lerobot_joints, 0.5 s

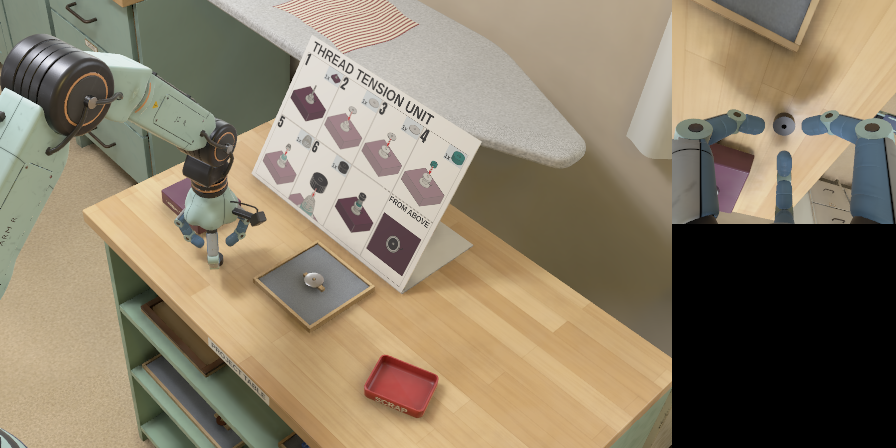R joints -3 30 98 -1 41 -159, 492 29 29, 1 0 -100, -96 28 -1, 44, tips 0 -31 133, 26 14 132, -25 15 132. Torso joints 192. Camera -287 -783 1136, 60 42 -68, 61 -79 5
{"j1.pos": -3.3, "j2.pos": 30.0, "j3.pos": 98.2, "j4.pos": -1.3, "j5.pos": 40.8, "j6.pos": -159.4, "grip.pos": 31, "thumb_x.pos": 0.0, "thumb_y.pos": -31.2, "thumb_z.pos": 132.9, "index_x.pos": 25.8, "index_y.pos": 14.4, "index_z.pos": 132.3, "middle_x.pos": -25.1, "middle_y.pos": 14.8, "middle_z.pos": 132.4, "t1.pos": 191.9}

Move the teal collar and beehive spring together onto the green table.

{"j1.pos": -7.7, "j2.pos": 26.7, "j3.pos": 87.1, "j4.pos": -2.0, "j5.pos": 55.3, "j6.pos": -155.0, "grip.pos": 17, "thumb_x.pos": 0.0, "thumb_y.pos": -21.3, "thumb_z.pos": 132.5, "index_x.pos": 17.6, "index_y.pos": 9.7, "index_z.pos": 132.2, "middle_x.pos": -16.9, "middle_y.pos": 9.9, "middle_z.pos": 132.6, "t1.pos": 191.9}
